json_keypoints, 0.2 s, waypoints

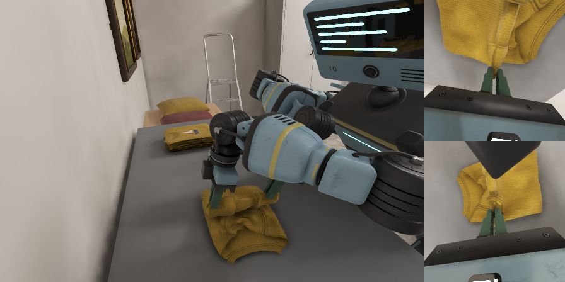R 507 62 96, 45 -6 -89, 2 -100 7, 6. L 657 59 96, 22 -7 -97, 1 100 -7, 8. Base. Camera 735 545 483, -15 -90 -41, -98 19 -6
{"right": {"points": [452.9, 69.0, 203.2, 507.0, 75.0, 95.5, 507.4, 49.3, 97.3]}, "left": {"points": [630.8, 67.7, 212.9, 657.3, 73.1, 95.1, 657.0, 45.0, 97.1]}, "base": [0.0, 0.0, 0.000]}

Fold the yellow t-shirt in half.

{"right": {"points": [453.7, 78.9, 195.2, 507.3, 80.8, 87.2, 507.7, 57.4, 89.6]}, "left": {"points": [632.2, 78.7, 204.7, 658.1, 80.8, 86.7, 657.8, 53.1, 89.5]}, "base": [0.0, -0.2, 0.000]}
